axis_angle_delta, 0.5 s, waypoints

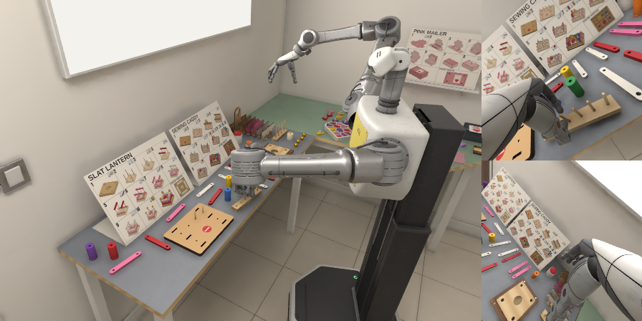R 413 -534 1217, 0 0 -100, 100 0 0, 104, tips 9 -10 133, 25 112 135, 7 113 135, -11 113 131. L 526 -59 845, -1 0 -100, -93 37 1, 5, tips 17 -35 122, 18 -66 123, 7 -47 80, -11 -43 71. Base. Camera 384 1064 1720, 12 -84 -52, -99 -16 2

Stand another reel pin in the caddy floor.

right position: 0.0 0.0 0.0; rotation: -0.65 -0.76 0.02 0.1
left position: 0.0 0.0 0.0; gripper: 0.0; thumb: 0.2 -0.8 0.0; index: 0.1 0.8 0.0; middle: 0.0 0.0 0.0; ring: 0.0 0.0 0.0
base: 0.0 0.0 0.0
